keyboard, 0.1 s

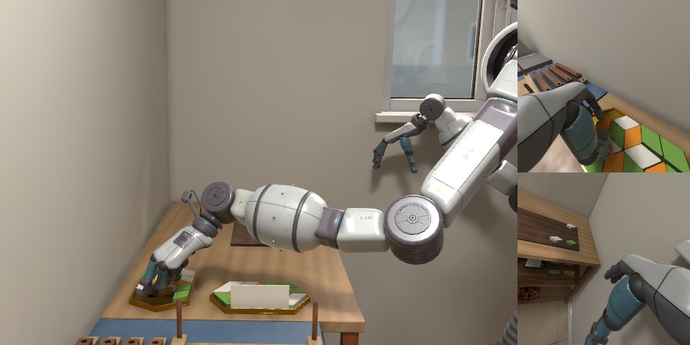R 502 380 2020, 0 100 0, -83 0 56, 119, tips 21 -14 152, 30 130 154, 6 130 155. L -226 535 1243, -31 93 19, 50 -1 86, 12, tips 25 -35 133, 27 -79 135, 9 -55 79. Base. Camera 1384, 0 20 98, 100 -1 0

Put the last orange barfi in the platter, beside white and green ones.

L> f2 w1 x12
